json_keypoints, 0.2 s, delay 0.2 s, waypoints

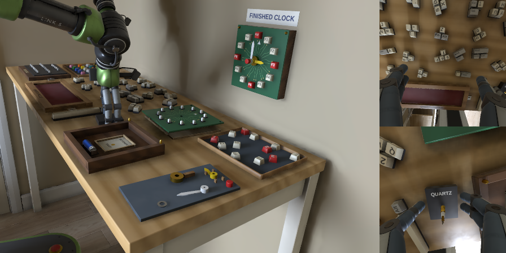R 350 -41 840, 0 0 -100, 10 -100 0, 68, tips 0 -43 146, 12 41 147, -12 41 147. L 384 262 959, 0 0 -100, 26 -97 0, 126, tips 0 75 145, 12 -74 147, -12 -74 147. Base. Camera 285 -836 1129, 33 87 -37, 94 -33 6
{"right": {"points": [350.7, -40.7, 960.4, 346.3, 2.9, 840.5, 354.7, -84.2, 840.4], "thumb": [0.0, -43.3, 146.0], "index": [11.5, 41.2, 146.9], "middle": [-11.5, 41.3, 147.0]}, "left": {"points": [383.8, 262.4, 1079.2, 402.7, 191.8, 959.2, 364.6, 332.9, 959.2], "thumb": [0.0, 75.2, 145.4], "index": [11.5, -74.1, 146.5], "middle": [-11.5, -74.1, 146.5]}, "base": [0.0, 0.0, 0.000]}

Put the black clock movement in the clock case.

{"right": {"points": [350.9, -40.4, 961.3, 347.2, -3.6, 841.2, 353.9, -77.6, 841.3], "thumb": [0.0, -34.5, 145.0], "index": [11.5, 33.7, 146.0], "middle": [-11.5, 33.8, 146.1]}, "left": {"points": [382.8, 262.6, 1079.3, 402.1, 191.8, 959.5, 364.5, 333.0, 959.0]}, "base": [0.0, 0.5, 0.000]}
